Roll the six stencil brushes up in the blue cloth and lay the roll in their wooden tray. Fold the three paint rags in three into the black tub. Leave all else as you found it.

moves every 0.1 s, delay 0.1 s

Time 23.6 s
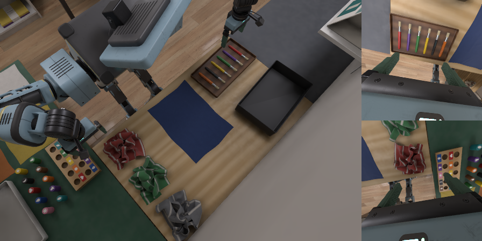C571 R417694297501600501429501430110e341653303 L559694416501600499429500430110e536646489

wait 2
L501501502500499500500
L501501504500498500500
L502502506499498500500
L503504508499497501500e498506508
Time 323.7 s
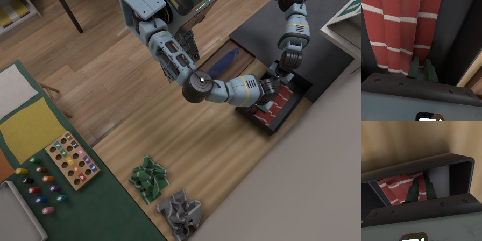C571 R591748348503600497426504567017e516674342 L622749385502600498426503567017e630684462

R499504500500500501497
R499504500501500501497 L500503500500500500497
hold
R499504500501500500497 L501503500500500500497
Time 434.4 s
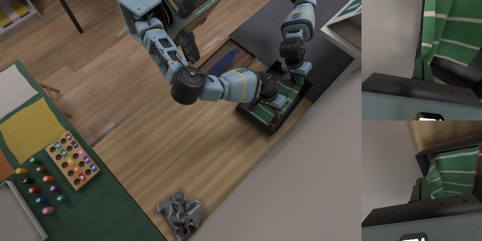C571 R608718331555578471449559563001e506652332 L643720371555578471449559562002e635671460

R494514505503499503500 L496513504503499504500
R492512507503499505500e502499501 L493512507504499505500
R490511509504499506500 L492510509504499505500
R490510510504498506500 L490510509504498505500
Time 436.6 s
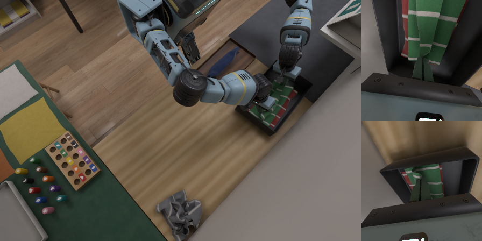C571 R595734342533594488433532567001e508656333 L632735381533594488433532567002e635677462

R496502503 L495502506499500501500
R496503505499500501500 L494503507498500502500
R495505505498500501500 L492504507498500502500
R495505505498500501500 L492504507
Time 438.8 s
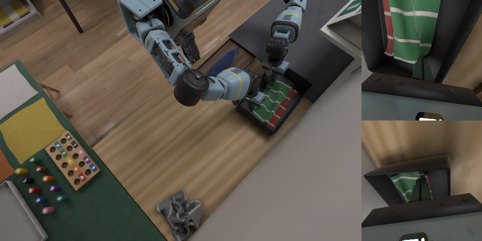C571 R588743348531593479433537564001e509657333 L623743389531593479433537564002e637683471

L500501501
hold
hold
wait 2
R499500501500500500511 L499499501500500501511
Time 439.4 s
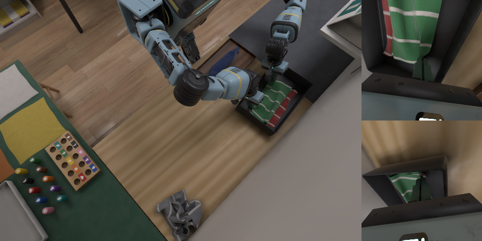C571 R587743349531593479433537564001e509657333 L623743390531593479433537564002e637683471

R498499502501500501500 L498499501500500502500
R498498502501500503500 L498498502501500502500
R498497502501500503500 L497497502502500503500
R498498502501500502500 L498497502501500503500
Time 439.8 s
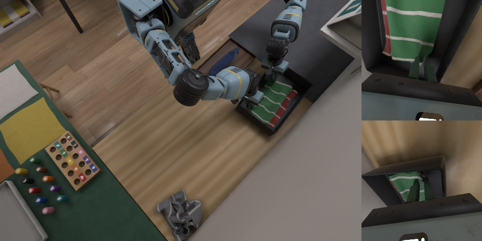C571 R587742349529594479432535564012e509657333 L623742390529593479432535564013e637683472

R498499501501500502500 L499498501
R499499501 L499500501
hold
hold
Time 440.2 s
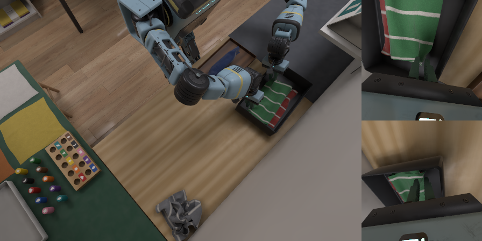C571 R586741350526595481431532565012e509656333 L622742391527594480431533564013e637683472

hold
R500493501 L500492500501500501500
R501485501500499501500 L500484499
R501476501500500502500 L500476499500500501500e504486500
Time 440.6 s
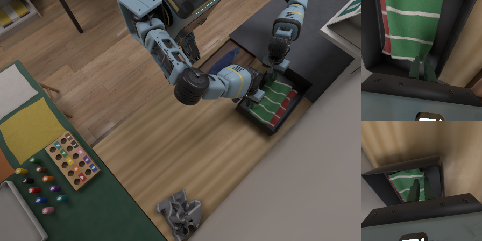C571 R586739350526595481431532565012e509655333 L622739391526595481431532564013e637682472

R499471502499500502500 L499472500500500502500e504484501
R496469503 L497469501499500502500e503485501
R494470504499500501500 L494470502e502486499
R490472506 L490472504
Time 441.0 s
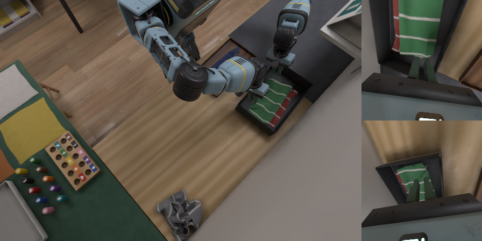C571 R585727352524595480430531564012e508648333 L621727391524595480430531564013e639676472

R488472508 L488472505
R486474510499500500500 L486474506499500500500
R485475511e490480501 L486475506e501496500
R484476511499500499500 L486477507499500499500e501488498
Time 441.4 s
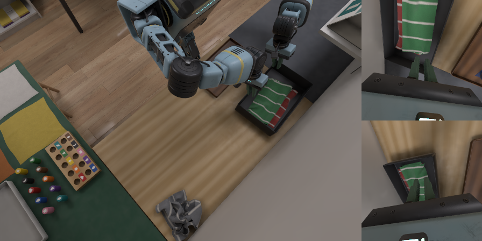C571 R579715356524595479430532564012e503640333 L615715393524595479430532564013e639671472

R483479511499500499500 L485479507499500499500
R485484509499500499500 L487484505499500499500
R490490507 L491491504
R495496504 L496496502
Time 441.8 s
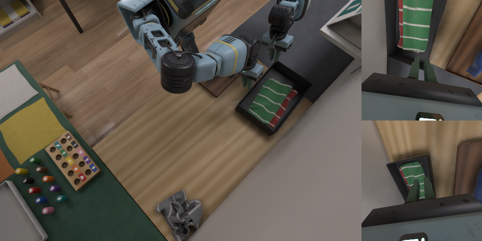C571 R573707360525594477430534563012e498633333 L609707396525594477431534563013e640667471

L499498500
hold
L500500500
hold
B500499500
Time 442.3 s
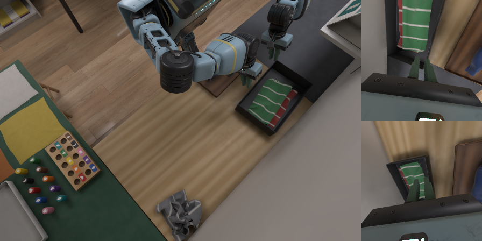C571 R572706361525594477430534563012e497633333 L608706396525594477431534563013e639666470

B500496500
B500493500
B500490500
B501488500
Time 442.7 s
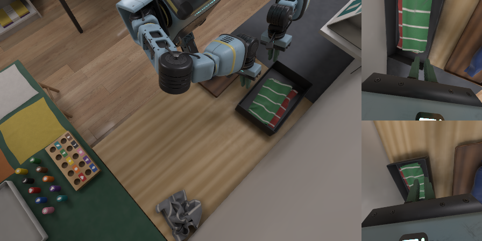C571 R571706360525594477430534563012e496633332 L607706395525594477431534563013e638666469

B501486500
B501483500
B500480500
B500478500
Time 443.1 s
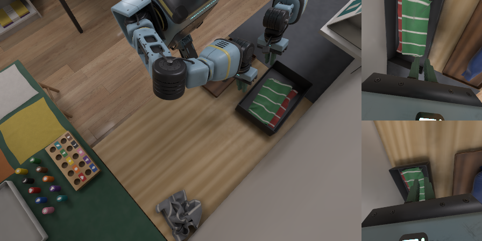C571 R566706355525594477430534563012e492633327 L602706390525594477431534563013e634666465

B501476500
B501474500
R501500499 B501472500
B501470500
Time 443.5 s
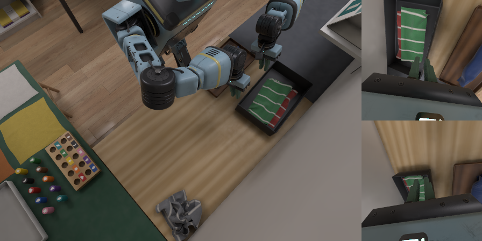C571 R558706347525594477430534563012e485633320 L595706382525594477431534563013e627666457

B501468500
B501467500
B501466500
B501464500
